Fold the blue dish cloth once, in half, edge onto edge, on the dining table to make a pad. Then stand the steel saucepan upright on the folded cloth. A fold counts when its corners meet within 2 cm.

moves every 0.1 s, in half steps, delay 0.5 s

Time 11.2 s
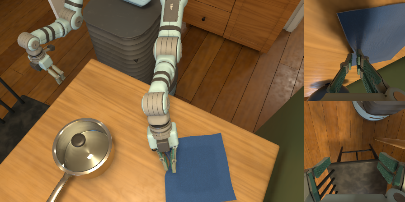C561 R377732413500600500587500451120e406690464 L512687295519585452598482507004e512651380

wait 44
L506496500
L515488502
L532478503500500503500
L548470505
L556470505498500504500
L561476504
L565482505501500504500
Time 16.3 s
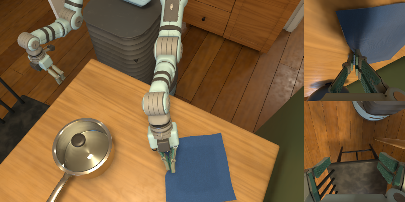C561 R377732413500600500587500451120e406690464 L513685295519585451598482507003e513651380

L565488505501500504500
L568492505500498503500
L568498505500498503500
L565504505498500504500
L566510507498500504500
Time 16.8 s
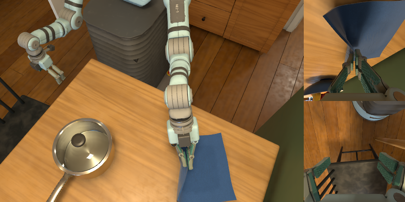C561 R377732413500600500587500451120e406690464 L528679296516586451599486507003e524651380

L565514505500500503500
L563520506500500503500
R500500500 L556520505
L541516503
L525512504
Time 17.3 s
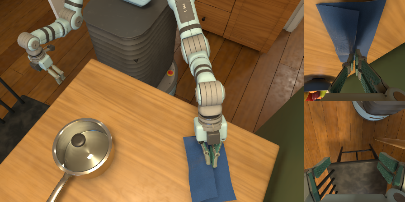C561 R377732413500600500587500451120e406690464 L548679297512586451599490507003e537651382

hold
R500500500
L500498500
hold
hold
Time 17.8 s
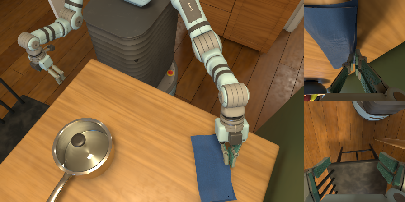C561 R377732413500600500587500451120e406690464 L559684298511586451599491507003e545651384

L501508504
L504516507
L504516504
L503508503501500501519
L503500503
L503490503500500500532
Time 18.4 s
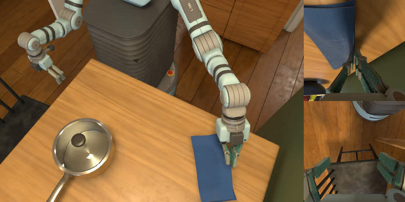C561 R377732413500600500587500451120e406690464 L559684299511586451599491507003e545651384

L504482502
L504472502500500500515
L501456501
L499446501
L497464500
